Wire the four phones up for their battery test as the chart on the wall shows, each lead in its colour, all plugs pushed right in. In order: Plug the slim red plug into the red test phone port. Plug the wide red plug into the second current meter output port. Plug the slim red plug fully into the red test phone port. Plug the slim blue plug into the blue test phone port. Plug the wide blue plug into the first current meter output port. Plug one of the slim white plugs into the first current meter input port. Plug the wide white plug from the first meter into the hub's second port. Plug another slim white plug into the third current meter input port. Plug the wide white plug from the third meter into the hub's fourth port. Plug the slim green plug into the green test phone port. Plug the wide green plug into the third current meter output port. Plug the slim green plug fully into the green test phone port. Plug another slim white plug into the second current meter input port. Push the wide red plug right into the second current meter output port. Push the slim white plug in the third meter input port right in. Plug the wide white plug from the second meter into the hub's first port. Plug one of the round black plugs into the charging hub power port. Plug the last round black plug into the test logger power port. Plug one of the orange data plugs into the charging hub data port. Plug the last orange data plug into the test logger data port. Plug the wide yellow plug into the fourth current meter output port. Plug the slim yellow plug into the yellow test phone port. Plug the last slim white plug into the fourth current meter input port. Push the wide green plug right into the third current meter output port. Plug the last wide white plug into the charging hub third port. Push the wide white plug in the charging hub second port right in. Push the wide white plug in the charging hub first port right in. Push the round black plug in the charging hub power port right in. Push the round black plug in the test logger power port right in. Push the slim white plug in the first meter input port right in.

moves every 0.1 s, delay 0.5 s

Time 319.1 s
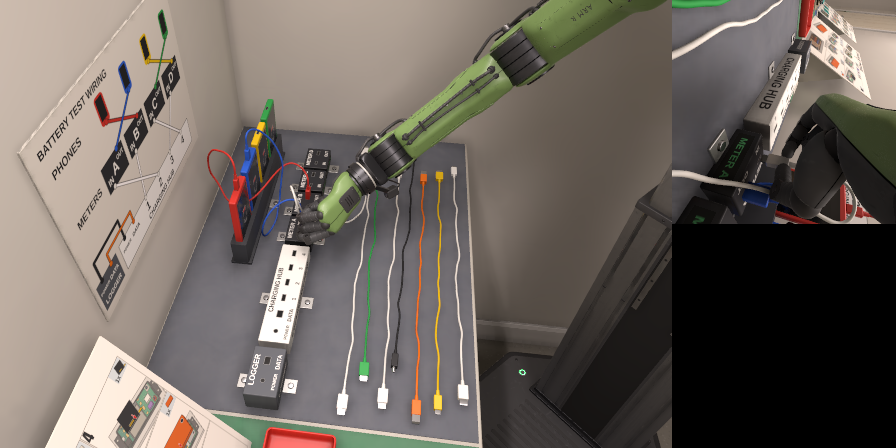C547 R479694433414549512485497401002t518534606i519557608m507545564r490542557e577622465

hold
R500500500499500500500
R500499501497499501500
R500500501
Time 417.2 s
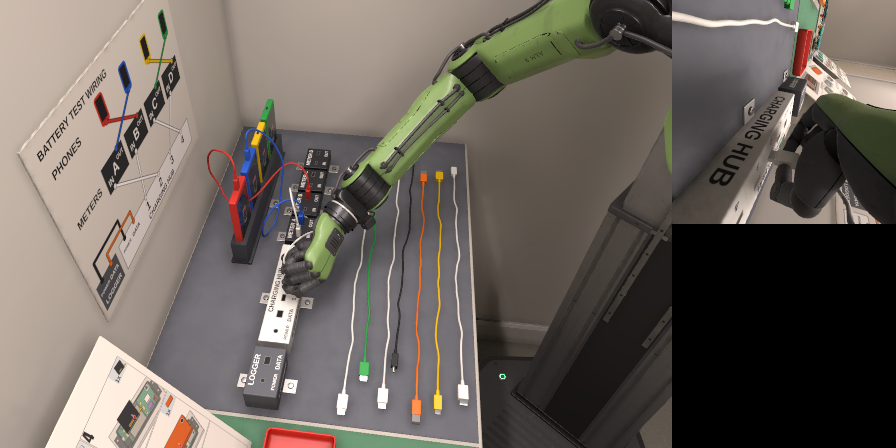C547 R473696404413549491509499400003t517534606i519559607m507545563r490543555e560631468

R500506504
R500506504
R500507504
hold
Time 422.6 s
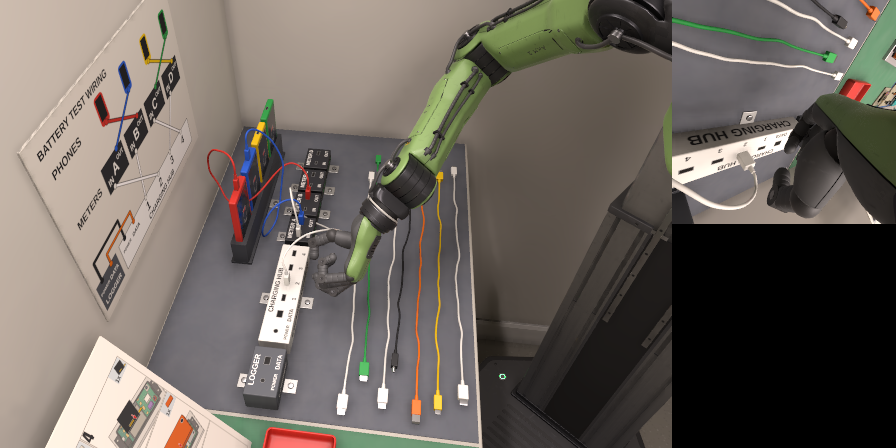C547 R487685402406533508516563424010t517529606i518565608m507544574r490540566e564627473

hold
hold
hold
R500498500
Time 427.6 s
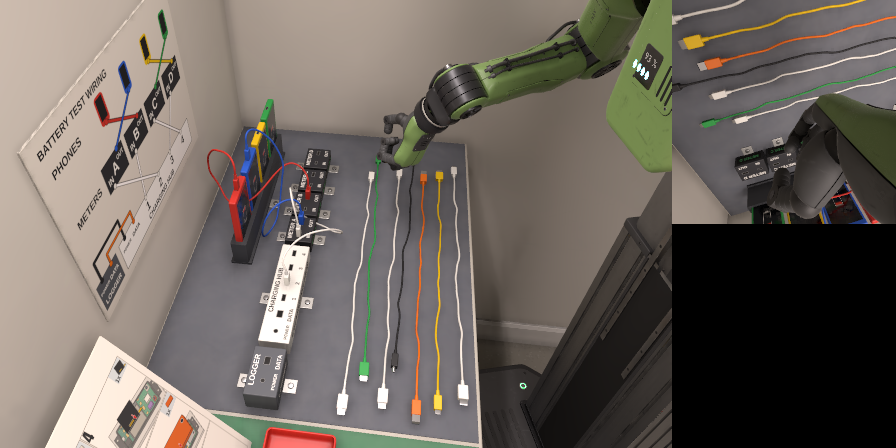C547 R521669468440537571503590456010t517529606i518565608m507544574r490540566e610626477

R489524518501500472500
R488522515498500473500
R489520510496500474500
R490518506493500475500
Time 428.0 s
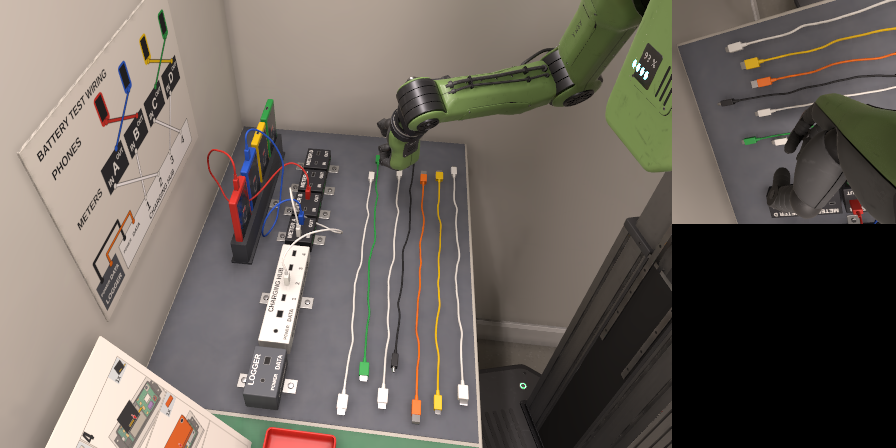C547 R522679478457545578538588471010t517529606i518565608m507544574r490540566e600634468

R491515503491500476500
R492513500490500478500
R494510496488499479500
R496508493486498480500
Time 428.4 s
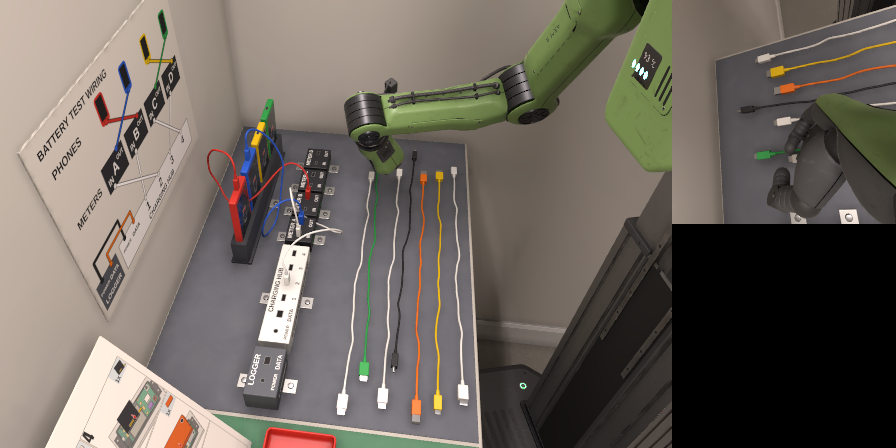C547 R518689485478558579570565472010t517529606i518565608m507544575r490540566e581639461

R499508488484496480500
R502509485483495483500
R503509487487493490500
R504509491493493498500
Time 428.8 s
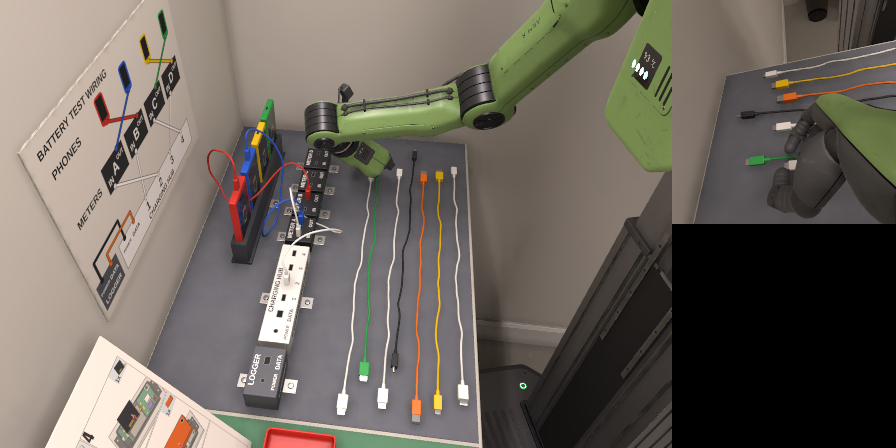C547 R515696486500572570588533466010t517529606i518565608m507544575r490540566e561637455

R503506496
R501502499
R500500500500500500500
hold
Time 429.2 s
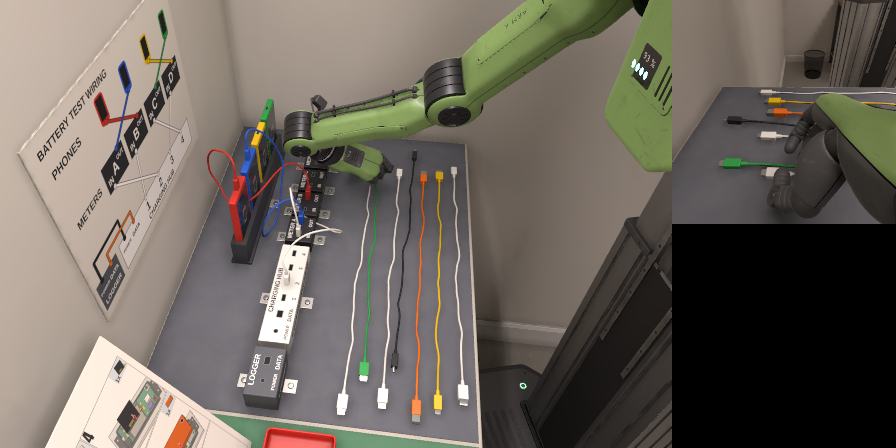C547 R516700480517584552595500468010t517529606i518565608m507544574r490540566e546631449

R500501500
R501502502
R501503503
R501503504
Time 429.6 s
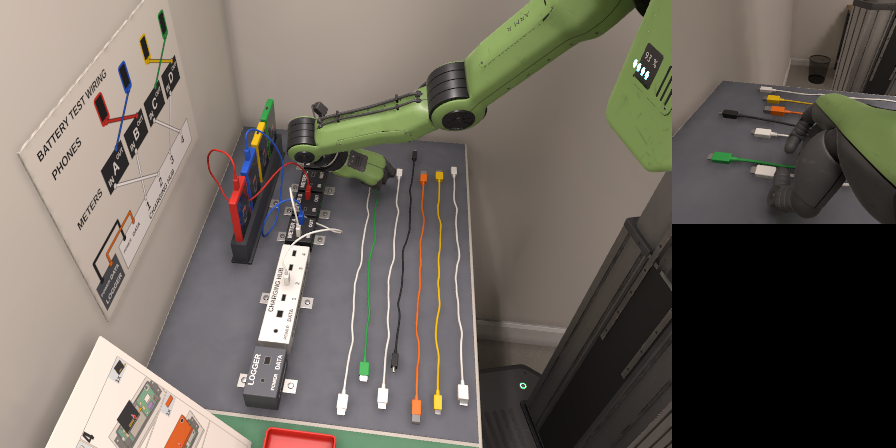C547 R517702479515586549596499473010t517529606i518565608m507544575r490540566e547632448

R501504505
R501504505500501500500
R501503504
R501503503
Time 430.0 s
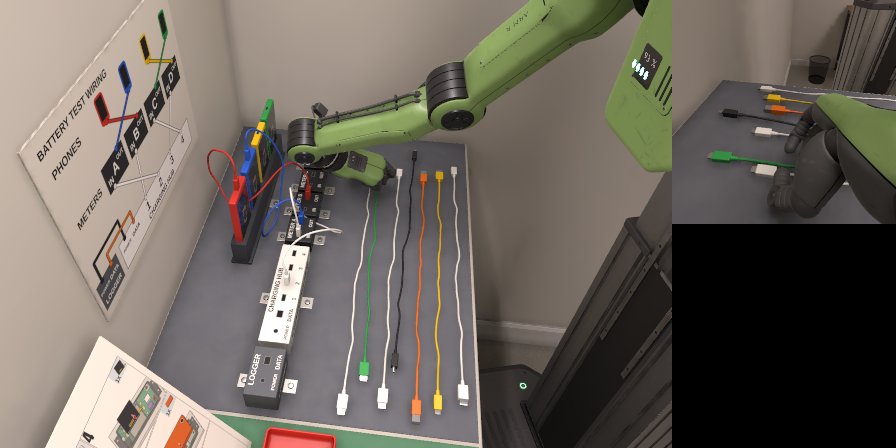C547 R517703479515586549596499473010t517529606i518565608m507544575r490540566e547632448

R501504503
R500505502
R500506500499501500500
R500506499
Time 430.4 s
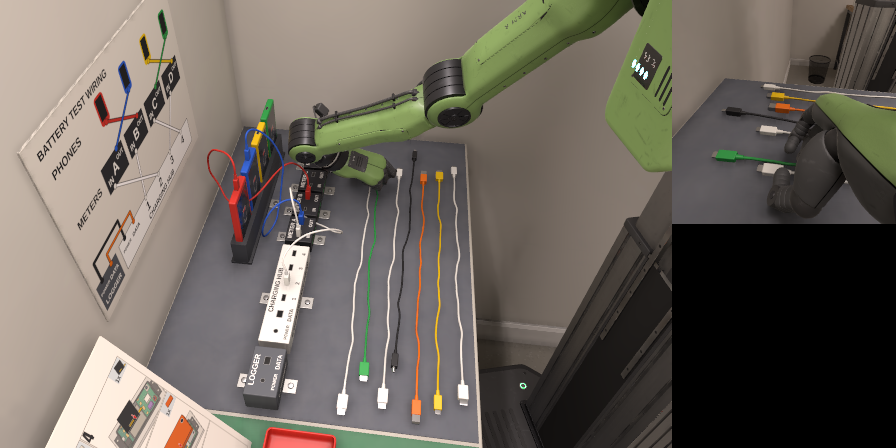C547 R517705481515586549596499472010t517529606i518565608m507544575r490540566e546631449

R499505499499501501500
R500506500
R500506500
R500504500
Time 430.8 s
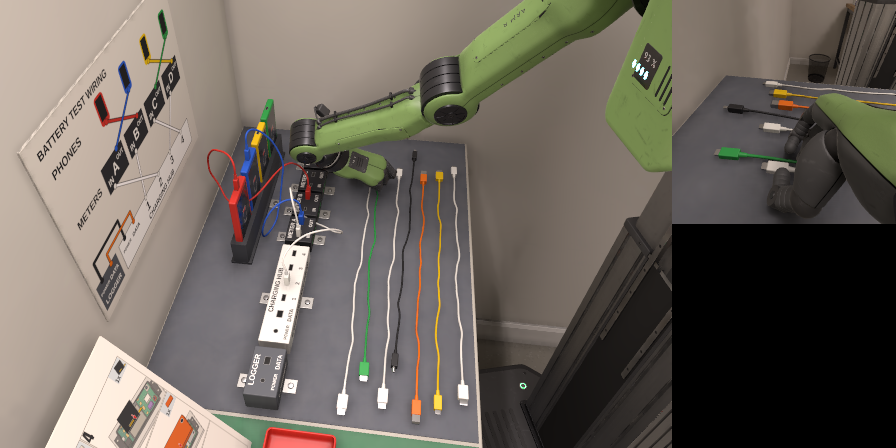C547 R518706482515586549596499472010t517529606i518565608m507544575r490540566e544630449

R500503500
R500502500500500500500
R500500500
hold
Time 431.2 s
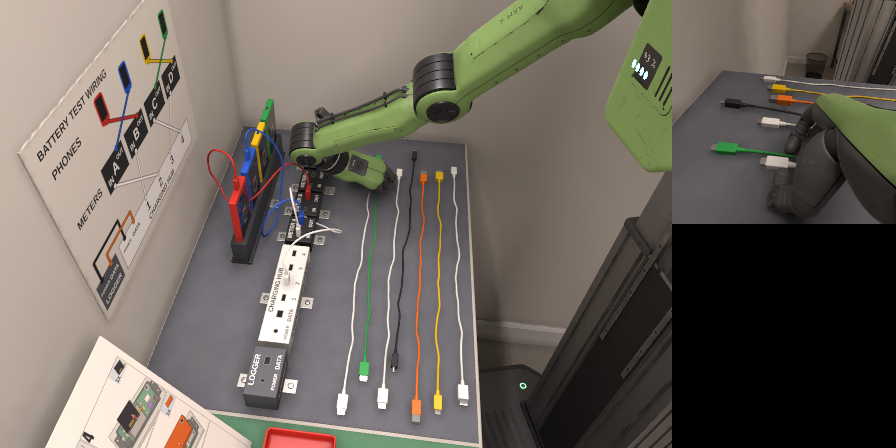C547 R518709482515587548596499470010t517529606i518565608m507544575r490540566e541628448

hold
hold
Rr500499500
Rt499499501
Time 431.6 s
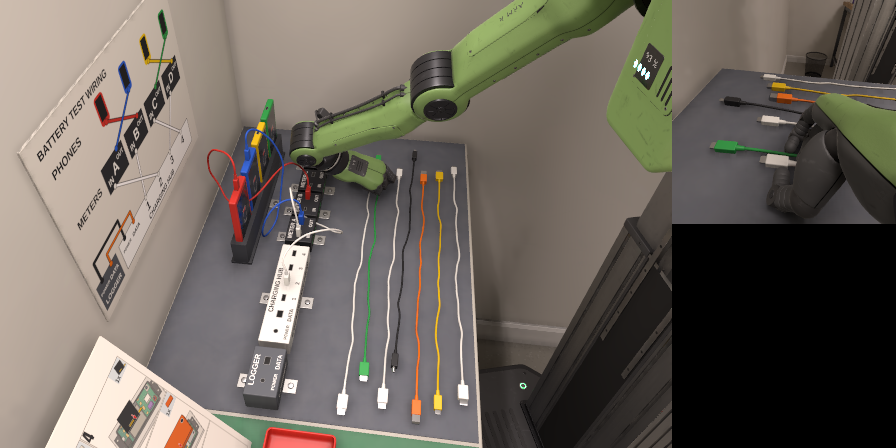C547 R518709482515587547596499470010t518529606i518565608m507544575r490540566e539627448

R500501500t499505500i500495500
hold
R500501500500500500500i500495500
Rt500503500i501495500
Ri501495500
Rt500499500i501494500
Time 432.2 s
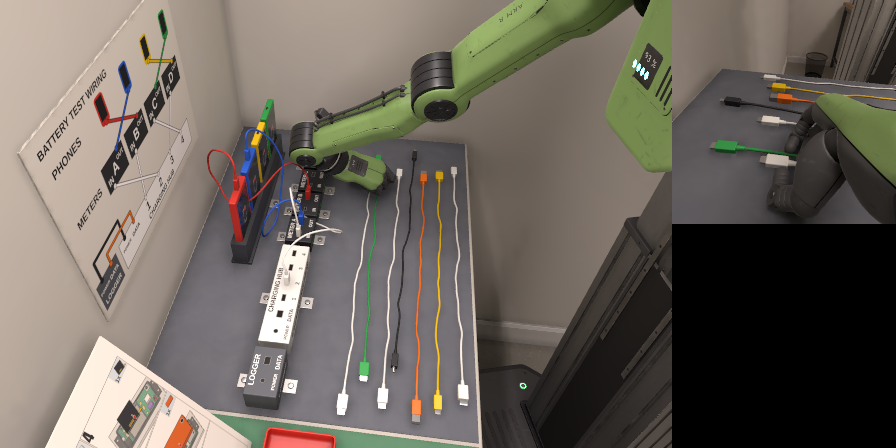C547 R518709482515587547596499470010t518529606i518565608m507544575r490540566e540627448

R500501501i500497498
Rt500504498i501494497m500500498r500501498
Rt501508496i502491495m500500497r500500497
Rt501509496i502491495m500500497r500500497
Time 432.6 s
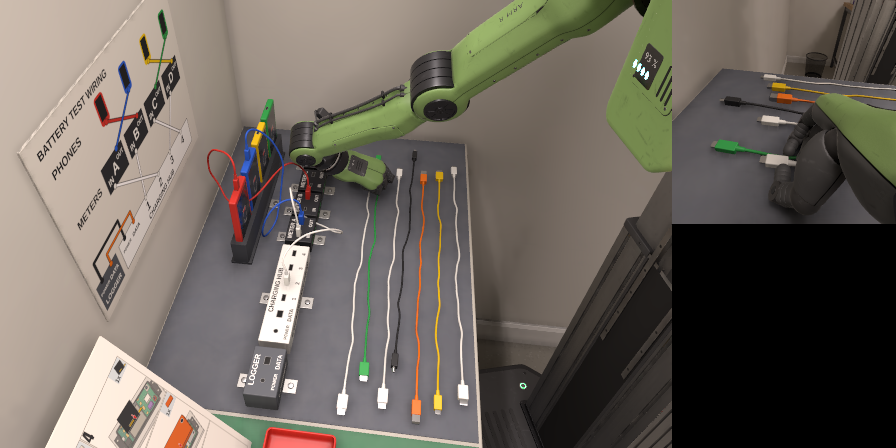C547 R518709482515587547596499471003t518534607i518561608m507544574r490540566e539627448

Rm500500497r500500497
Rm500500497r500500497
Rm500500497
Rm500500497r500500497
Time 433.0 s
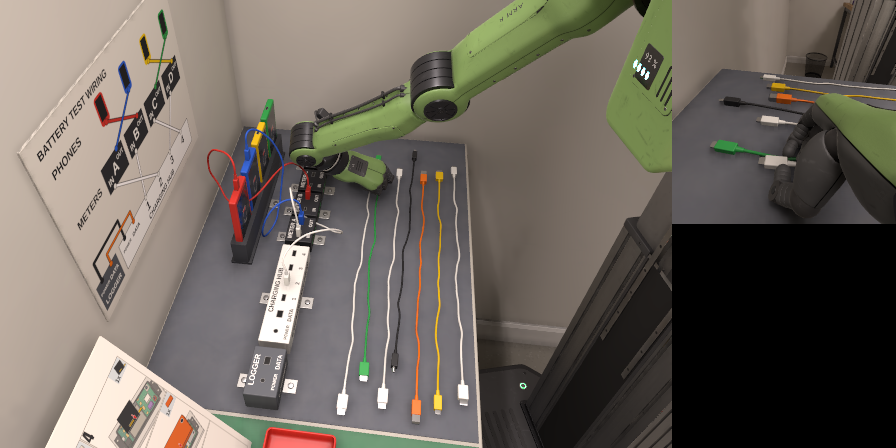C547 R518709482515587547596499471003t518533606i518559608m507544574r490540565e539627448

Rt500508496m500500497
Ri501491495m500500497r500501497
R500499501m500500497r500501497
R500497501m500500497
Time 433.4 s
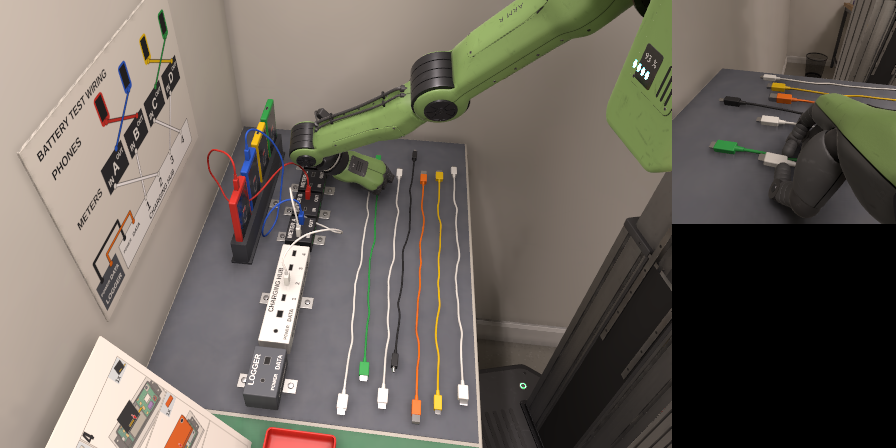C547 R518709482515587547596499471002t518534606i519558608m507544569r490541562e540627448

R500495501500500499500t500507497i501492496r500501497
R501494500500500499500t500504498i501494497m500501498
R501495500i501495498r500501498
R501497500501500500500t500503499m500501500
Rr500500501
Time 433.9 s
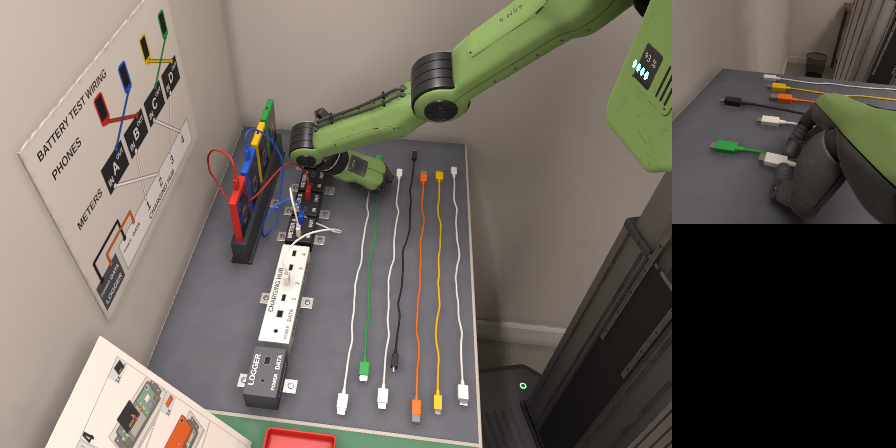C547 R517709482515587547596499471002t518534606i518558608m507544565r489542559e540627448

R500500499500500500500m500500501
Rt500504498
hold
Rm500500501
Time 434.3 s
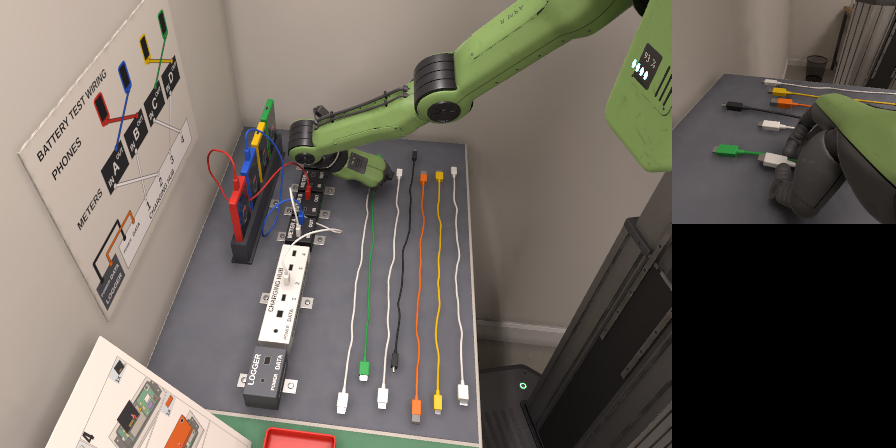C547 R518707482516587547596498471003t518534606i518559608m507545563r489543556e541628448

hold
R500501500
R500504500499500500500
R500505500
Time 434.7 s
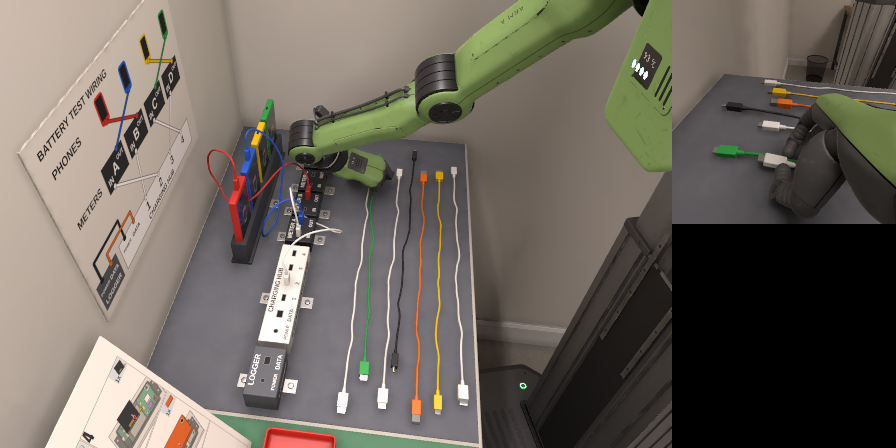C547 R518707482516586548596498471003t518534606i518558608m507545564r489543557e542629448

R500504500
R500502500500500501500
hold
hold
hold
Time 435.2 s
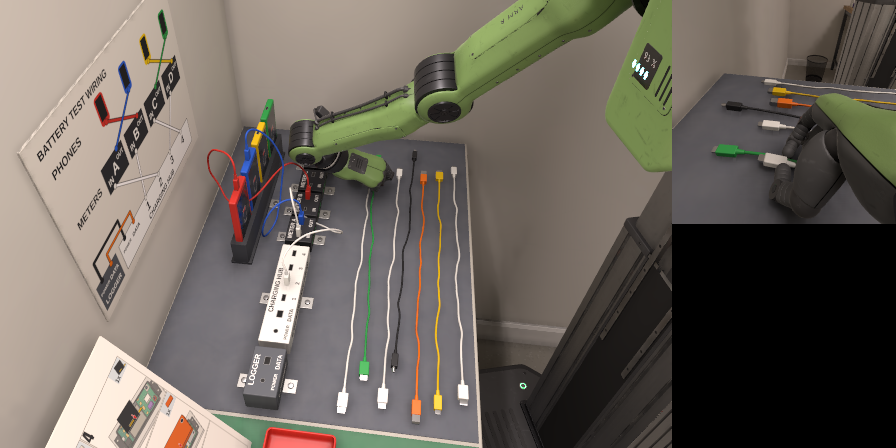C547 R518708482516587547596498471003t518534606i518558608m507545564r489543557e541628448

Rt500503499i501496498m500499501r500499501
Rt500500499i500500499m500499505r500499505
Rt500498500i500504499m500500506r500499505
Rt499497500i499504499m499500506r500499506
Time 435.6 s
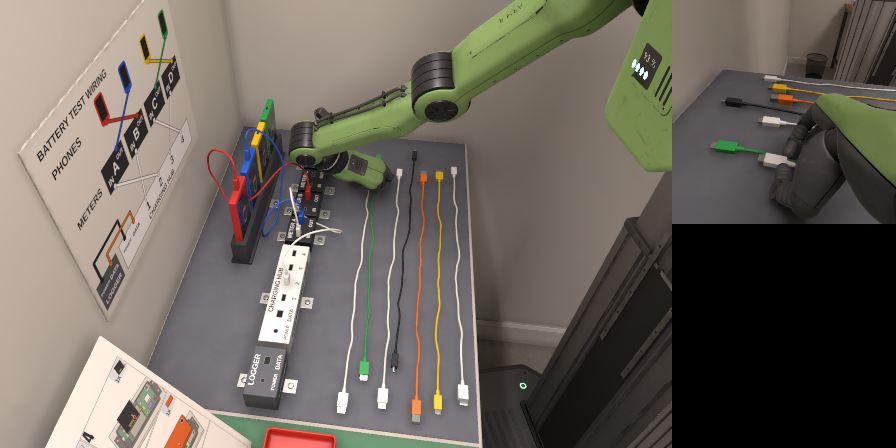C547 R518709482515587547596499471003t518534606i518558608m507545564r489543557e540628448

Ri499504500m499500506r500499505
Rm500500502
Ri500501500m500500502
hold
R500499501i500499500
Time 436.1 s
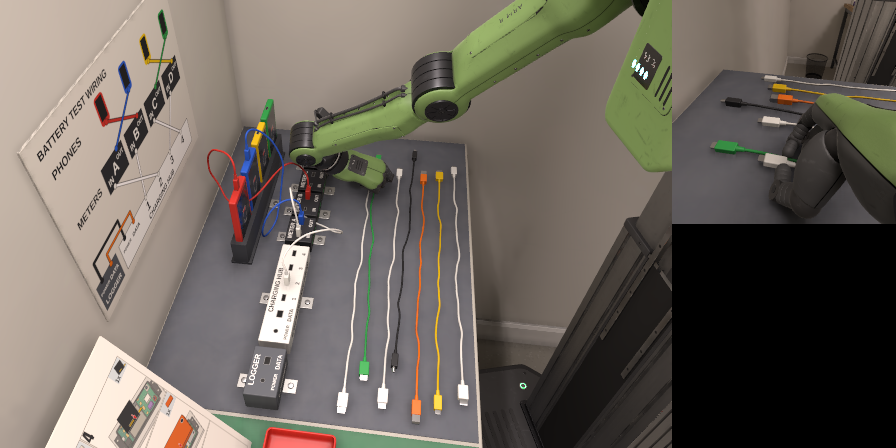C547 R518709482515587547596499471004t518533606i518560608m507544569r490541561e540628448

R500497502500500499500
R498497502500500500500
R495498502499500501500
R493499501
R492500501498499502500
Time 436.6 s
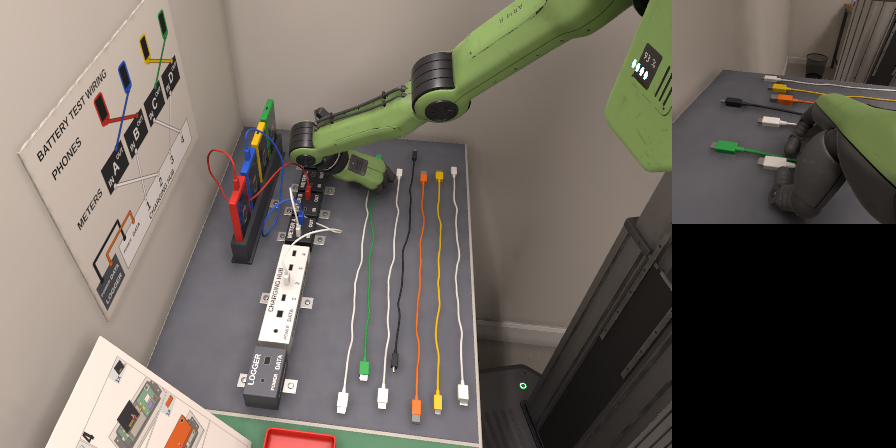C547 R518709482515587547596499471008t517531606i518564608m506544573r490540566e540628448

R492500501498498502500
R493500501499498502500
R493500501499498503500
R493500501499498503500
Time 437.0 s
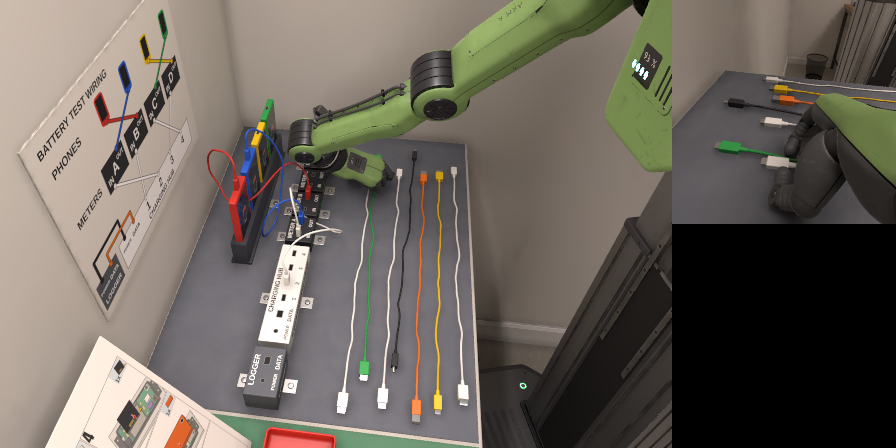C547 R517708483515587546596499471008t517531606i518563608m506544574r490540566e539627448

R495499501499499501500
R500499500
R502499500500501499500
hold
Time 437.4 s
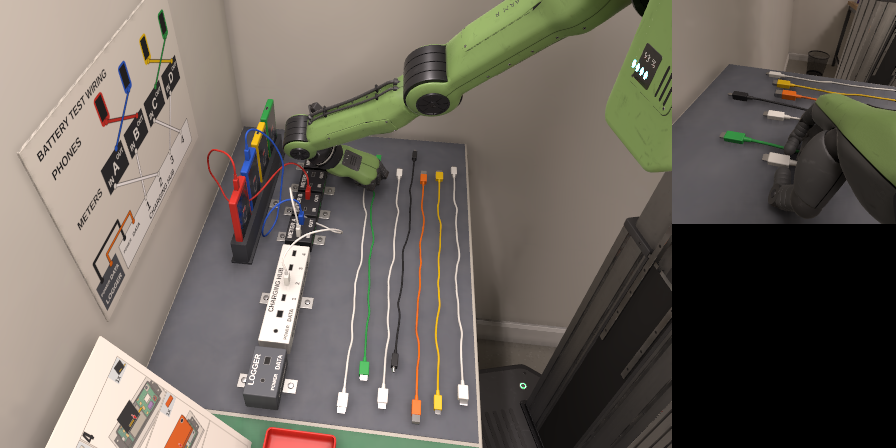C547 R513708484512589545596501473008t517531606i518563608m506544574r490540566e537625448

hold
hold
Ri500501499
R500500500500499500500
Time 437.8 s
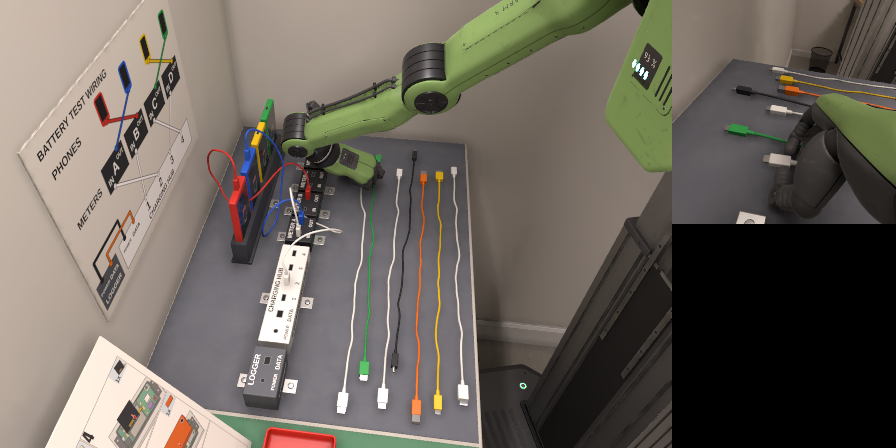C547 R511708484510589544597502474008t517531606i518563608m506544574r490540566e536624448

R500500500498494500500
R501499500497489501500
R504501499498491501500
R505503498499496500500
R502504499
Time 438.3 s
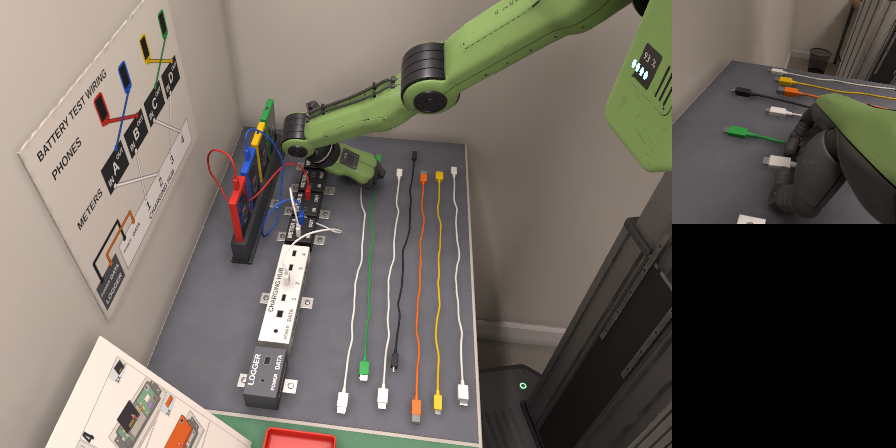C547 R512708484510589544596502474008t517531606i518563608m506544574r490540566e536624448

R500503500
R500503500
R500503499500500501500
R500502499i500499501
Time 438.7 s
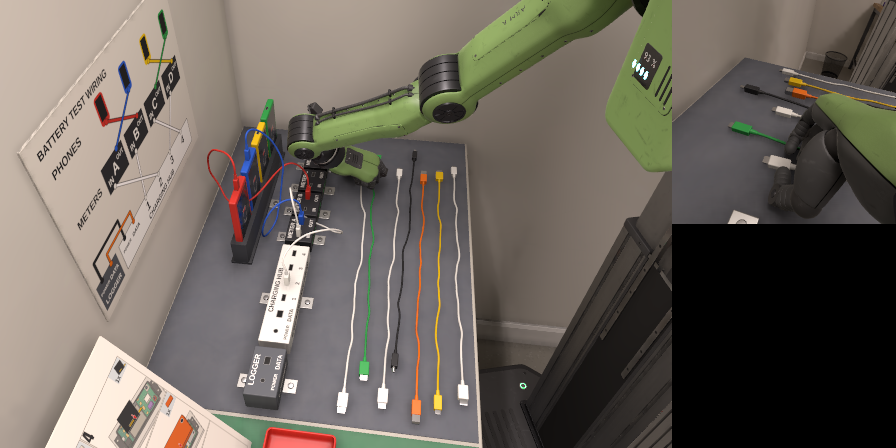C547 R513708484505591542599502485008t517531606i518564607m506544574r490540566e544630449

hold
hold
hold
Rt500505500i500495501
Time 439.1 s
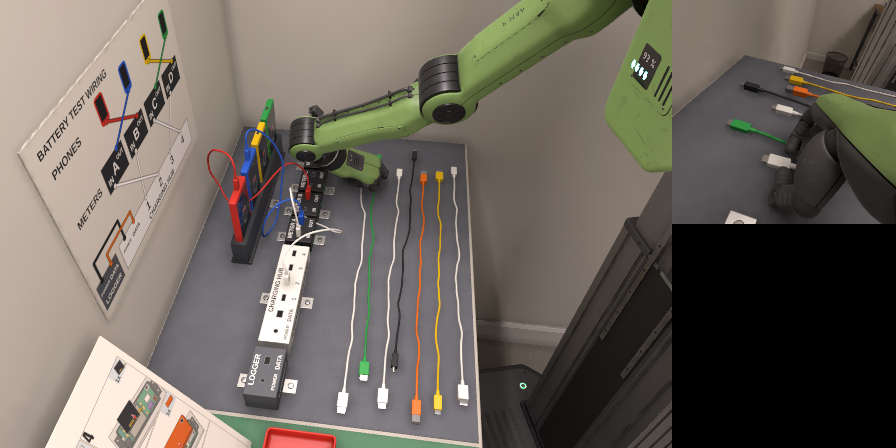C547 R513709484505591541599502485008t517531606i518564607m506544574r490540566e544630449

hold
Ri500495500
Ri501494500
hold
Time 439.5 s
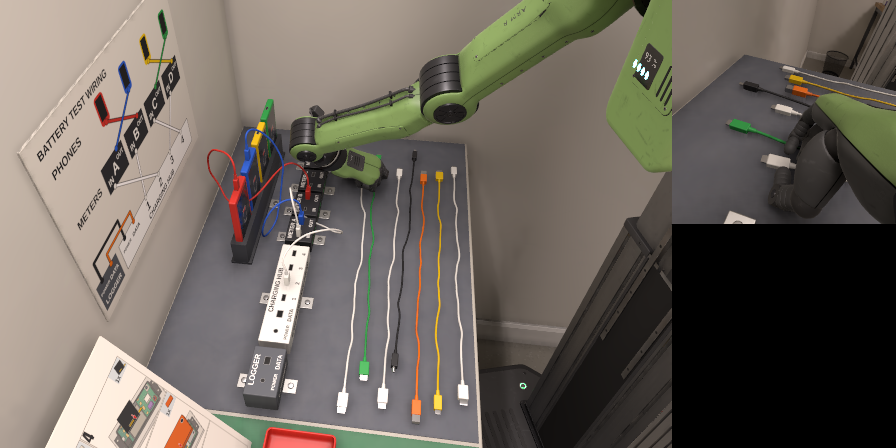C547 R513709483504591542599502485008t517530606i518563607m506544574r490540566e544630449

Rt501498500
Rt501500499i500497498
Rt501505497i501493496m500500498r500500497
Rt501509496i501491495m500500497
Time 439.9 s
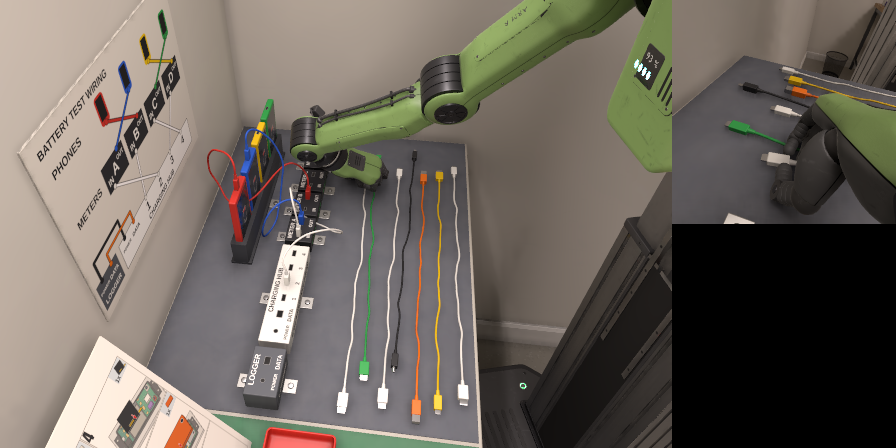C547 R513709483505591542599502485003t517535606i518561608m506544574r490540566e544630449

Rm500500497
Rm500500497r500500497
Rm500500497
Rm500500497r500500497
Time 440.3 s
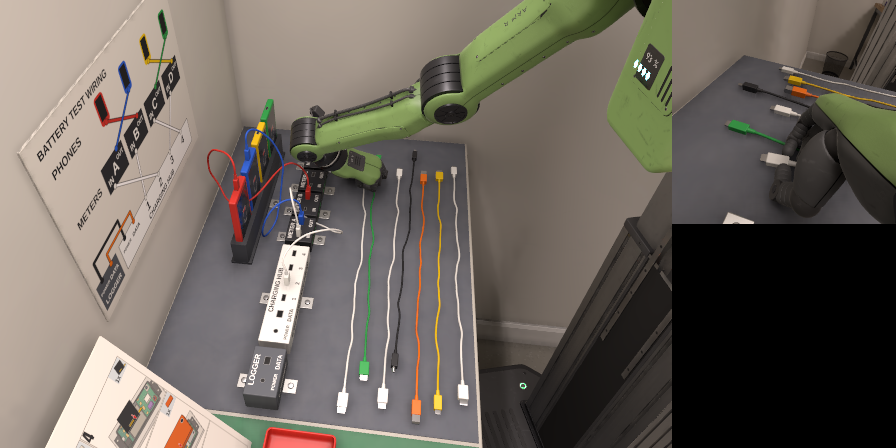C547 R513709483504591542599502485003t518534606i519559608m506544574r490540566e544630449

Rm500500497r500501497
hold
Rm500500497r500501497
R499500500500500500500
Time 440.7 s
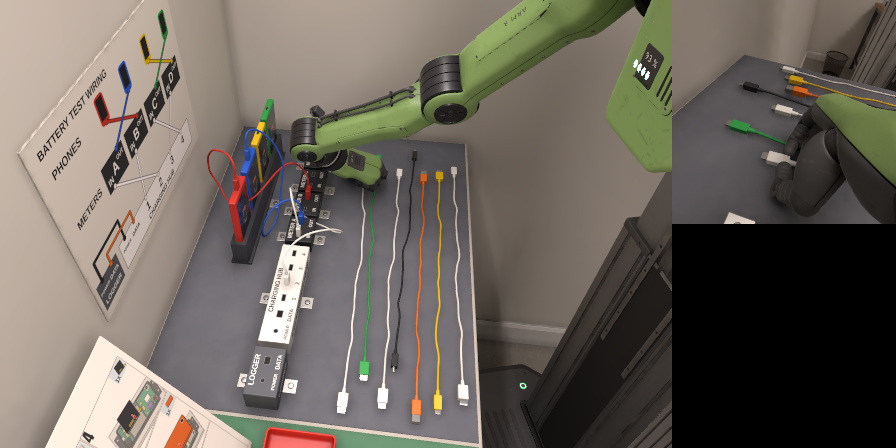C547 R513709483504591542599502485001t518535606i518559607m506544570r490541562e544630449

R501493502501502498500m500500497r500501498
R503486504503504497500
R507488506507503501500t500506497i501492497m500501498r500501499
R513494508509500507500t500503498i501495498
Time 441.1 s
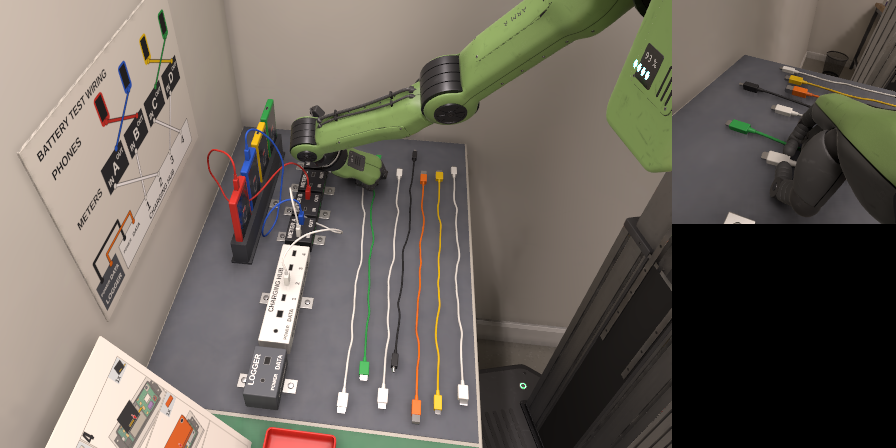C547 R513709483504591542599502485001t518536606i518559607m506544567r490541558e544630449

R515497508510498511500m500501500
R513495506510498514500
R511491503511499517500i501496498m500500501r500500501
R510486501510500518500t500503499
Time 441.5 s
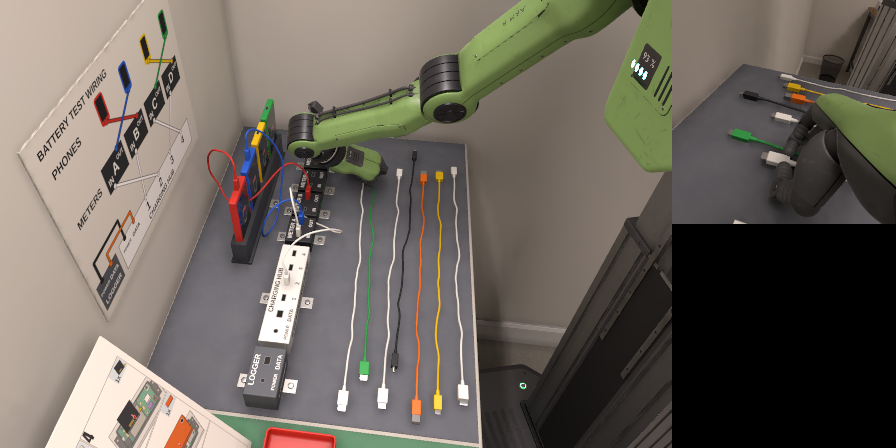C547 R514706485508589544598500482001t518536606i518559608m506544563r490543556e544630450

R509480499510502520500t500504499
R508475497509503522500t501505498i501495497
R507470494508505523500t501506497i501494497r500500499
R505465493507506524500t501507496i501493496m500500499
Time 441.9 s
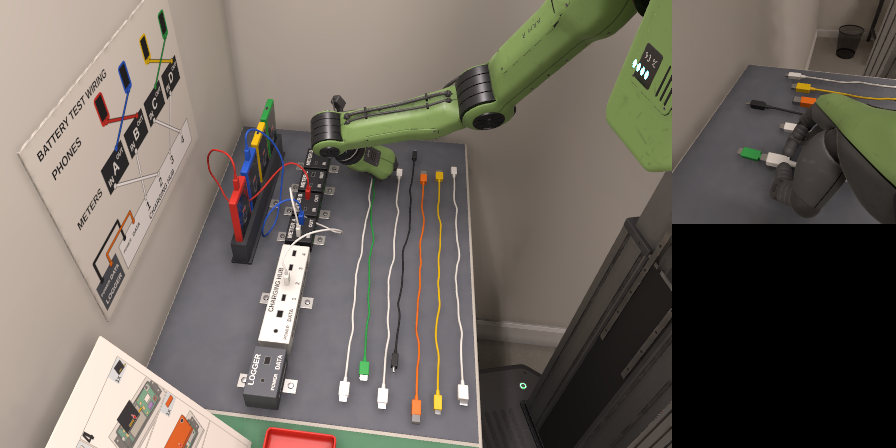C547 R519704488492582557597520486002t518535606i518558608m506545563r489543556e561637454

R503462492506508525500t500508496i501492496
R503462491504508525500
R502470492502507519500
R501480495501505513500t501508496
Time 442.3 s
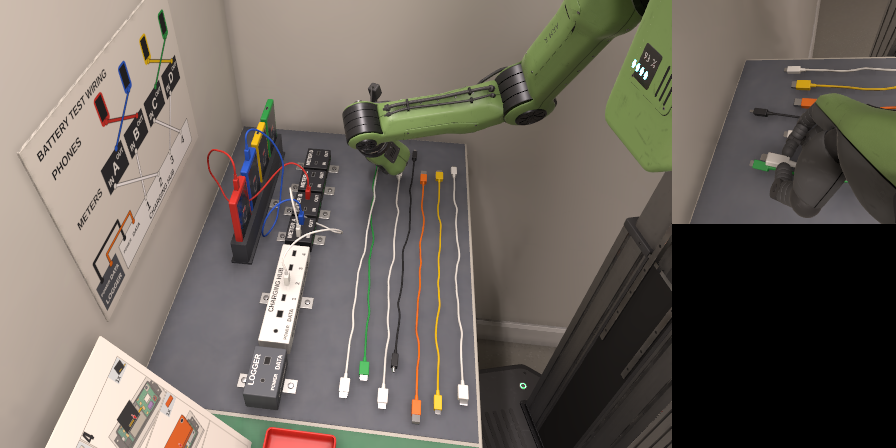C547 R522694487471567569586550488002t518535606i519558608m506545564r489543557e580639460

R500490498
R499497500500501502500t501505498i501494497
Rt501503499i501496498
Rm500500501r500500501
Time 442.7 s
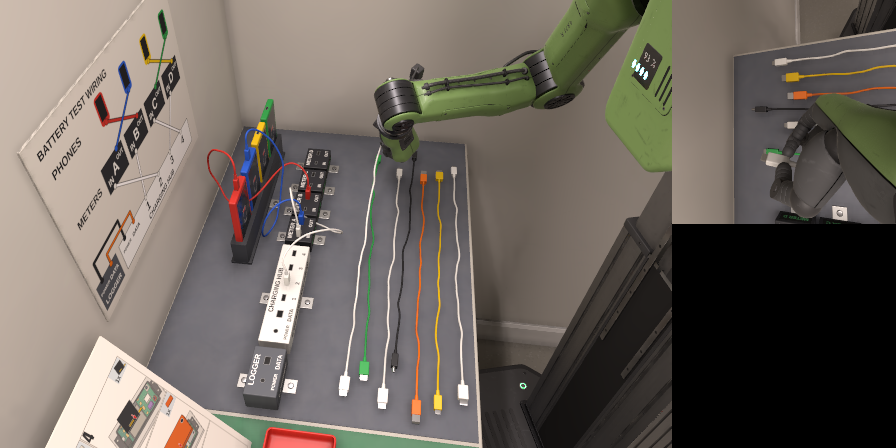C547 R523677484458548577561578484002t518535606i518558608m506545563r489543556e592635468

hold
hold
B501500505
B502500518
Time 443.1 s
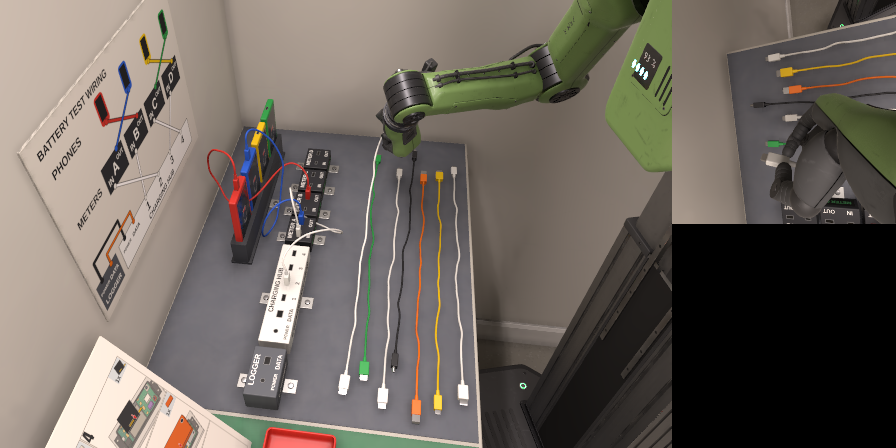C547 R523674483457545579553583482002t518535606i518558608m506545563r489543556e595634470

B504500536
B506500552
R498500499 B508500561
B508500563
